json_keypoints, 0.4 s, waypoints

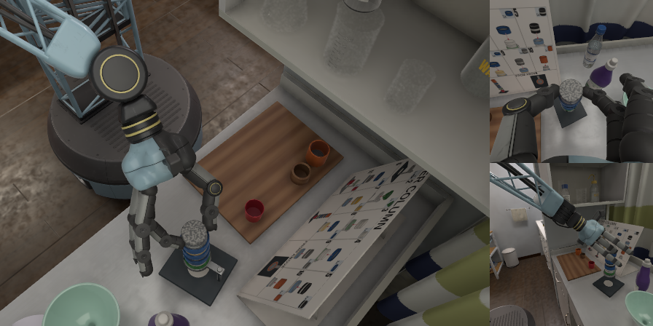R 767 -323 229, 72 -20 -66, -25 -97 1, 37, tips 0 -32 175, 30 95 176, 0 28 178, -30 95 177. Camera 968 -471 909, -28 39 -87, 74 67 6
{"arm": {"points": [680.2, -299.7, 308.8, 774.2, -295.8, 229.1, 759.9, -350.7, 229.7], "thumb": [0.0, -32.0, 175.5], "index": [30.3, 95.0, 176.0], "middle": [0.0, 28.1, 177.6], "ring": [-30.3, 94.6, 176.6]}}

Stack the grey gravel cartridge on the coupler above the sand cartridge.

{"arm": {"points": [680.6, -299.7, 308.5, 774.7, -294.3, 228.3, 759.5, -352.3, 229.0], "thumb": [0.0, -34.1, 175.5], "index": [30.3, 94.8, 176.1], "middle": [0.0, 29.7, 177.6], "ring": [-30.3, 94.4, 176.7]}}
